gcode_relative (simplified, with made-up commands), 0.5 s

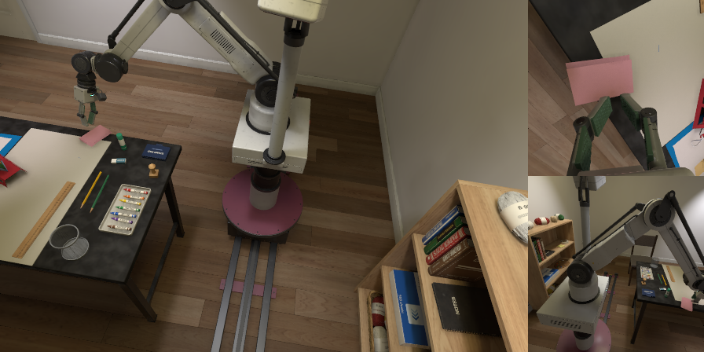R 770 140 67, 12 37 -92, 27 88 39, 16. Base. Camera -8 1027 1020, 1 -62 -79, -99 -13 9

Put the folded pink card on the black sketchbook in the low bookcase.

G91 G1 X-16.0 Y-34.5 Z0.0 A20.0 B-6.2 C-1.2 S26.2
